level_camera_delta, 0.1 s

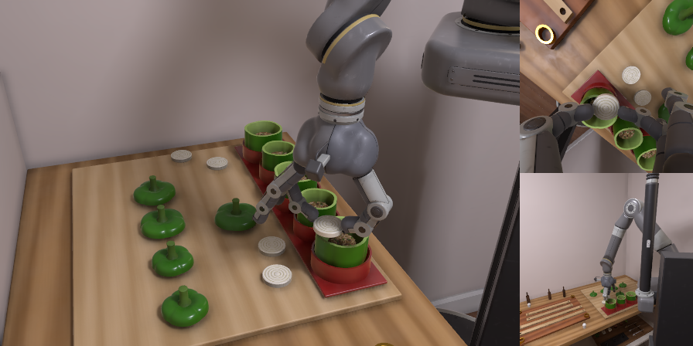R 100 455 638, -3 100 0, -88 -3 48, 36, tips 0 -32 158, 30 100 174, 0 28 160, -30 101 173. Base. Camera 569, 0 50 87, 100 1 0

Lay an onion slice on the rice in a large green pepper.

R521496513501486499485t500503499i500500500m500495498r500500500 B500500500
